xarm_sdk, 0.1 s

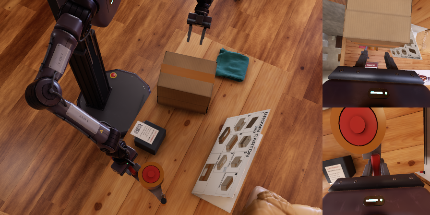R 363 -573 154, 24 -7 -97, -31 -95 0, 22. L 470 76 257, 3 -88 -48, 100 3 -1, 50. Base. Camera 593 -910 1624, -12 40 -91, 96 28 0
right.set_servo_cartesian([363.4, -572.7, 154.2, -179.8, -14.6, -18.0])
right.set_gripper_position(169)
left.set_servo_cartesian([469.7, 75.9, 256.9, -179.2, 61.5, 92.6])
left.set_gripper_position(385)
base.move(0.0, 0.0, 0.0)

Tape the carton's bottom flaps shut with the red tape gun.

right.set_servo_cartesian([364.0, -572.6, 129.5, -179.7, -15.2, -18.1])
right.set_gripper_position(92)
left.set_servo_cartesian([470.1, 76.9, 231.2, -179.1, 61.5, 92.7])
base.move(0.1, 0.0, 0.0)
